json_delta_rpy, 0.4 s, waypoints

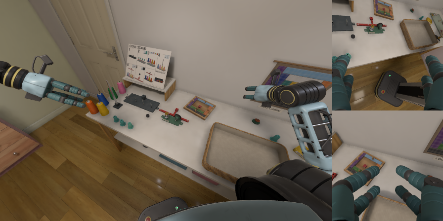R 413 -554 360, 71 -35 -61, -44 -90 0, 24, tips 19 -20 131, 19 20 131, -19 20 131, -19 -20 131. L 523 176 434, 2 -74 -67, -82 -39 41, 112, tips 19 66 131, 19 -66 131, -19 -66 131, -19 66 131. Base. Camera 131 -23 698, 65 -21 -73, -31 -95 0

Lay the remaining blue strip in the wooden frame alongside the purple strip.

{"right": {"position": {"x": -1.0, "y": -1.5, "z": -0.4}, "rotation": {"roll": 0.1, "pitch": -0.1, "yaw": 0.0}, "index": {"index_x": 0.0, "index_y": 0.4, "index_z": -0.1}, "middle": {"middle_x": 0.0, "middle_y": 0.8, "middle_z": 0.0}, "ring": {"ring_x": 0.0, "ring_y": 0.3, "ring_z": 0.0}}, "left": {"position": {"x": -1.0, "y": -1.6, "z": 0.7}, "rotation": {"roll": 0.1, "pitch": 0.0, "yaw": 0.0}}, "base": {"forward": -80.2, "left": -82.8, "turn_left": -4.4}}
